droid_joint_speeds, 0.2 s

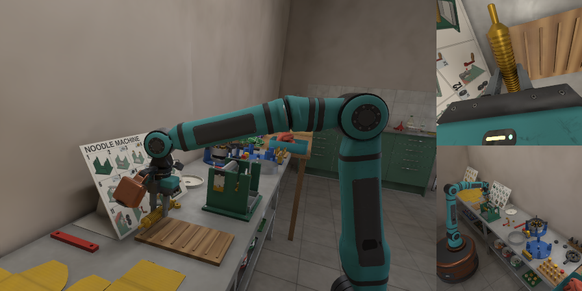R joints -12 7 101 0 72 -76, 704 134 68, 0 0 -100, -100 3 0, 31. Base. Camera 333 782 455, 28 -94 -21, -95 -30 8

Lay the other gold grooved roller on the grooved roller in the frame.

[0.08, -0.26, -0.18, 0.00, 0.43, -0.09, 1.00, 0.000, 0.000, 0.00]
